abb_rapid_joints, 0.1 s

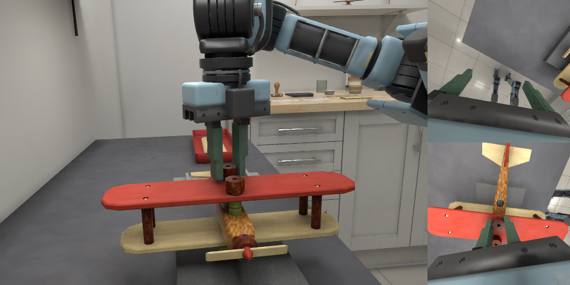R joints 147 34 -107 96 -71 85 143, 532 -165 145, 0 0 -100, -100 -10 0, 24. L joints 145 41 -90 112 -68 97 -108, 445 169 202, 0 0 -100, 0 -100 0, 110. Torso joints 323. Base. Camera 713 254 288, -35 -91 -22, -93 36 -3
T_ROB_R: MoveAbsJ [146.7,33.8,-106.6,96.2,-70.6,85.5,143.2], vmax, fine, tool0;
T_ROB_R: g_MoveTo 24.4;
T_ROB_L: MoveAbsJ [145.3,41.5,-89.8,112.5,-68.4,97.4,-107.5], vmax, fine, tool0;
T_ROB_L: g_MoveTo 110.0;
Set_torso [323.5];
Set_base [0.0,0.0,0.0];

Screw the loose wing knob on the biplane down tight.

T_ROB_R: MoveAbsJ [146.8,33.6,-106.7,96.3,-70.9,85.6,143.3], vmax, fine, tool0;
T_ROB_R: g_MoveTo 34.4;
